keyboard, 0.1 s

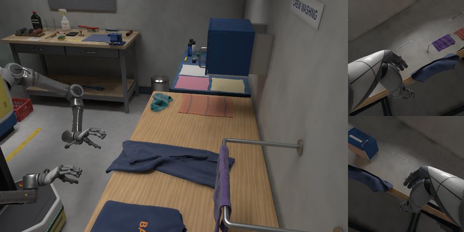R -484 968 1026, 92 39 3, 39 -92 -7, 56, tips 13 15 134, 25 87 136, 7 87 135, -11 88 132. L -436 967 1322, 87 39 -30, -39 92 5, 72, tips 11 -7 134, 25 -95 135, 7 -95 135, -11 -96 131. Base. Camera 1749, 0 51 86, 100 -1 0

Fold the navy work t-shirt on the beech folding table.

R> d6 w6 l1 z19 thumb -1 -3 0 index 0 4 0 middle 0 4 0 ring 0 3 0 L> d6 s2 l1 z16 thumb 0 1 0 index 0 -1 0 middle 0 -1 0 ring 0 -1 0
